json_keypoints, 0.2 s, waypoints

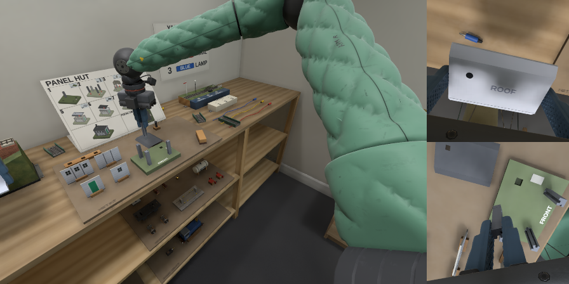R 798 -117 142, 0 1 -100, -65 -76 -1, 11. L 629 273 160, -16 -5 -98, 31 -95 0, 105. Camera 140 -42 481, 72 -41 -57, -49 -87 1
{"right": {"points": [797.7, -118.0, 262.4, 808.3, -105.2, 142.6, 788.0, -129.1, 142.3]}, "left": {"points": [648.5, 279.5, 278.0, 647.9, 213.5, 159.8, 609.5, 332.7, 159.8]}}

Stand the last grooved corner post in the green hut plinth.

{"right": {"points": [790.4, -150.8, 238.1, 798.9, -146.0, 118.0, 780.9, -155.5, 118.1]}, "left": {"points": [647.8, 280.2, 278.6, 645.9, 218.9, 160.5, 610.5, 328.6, 160.4]}}
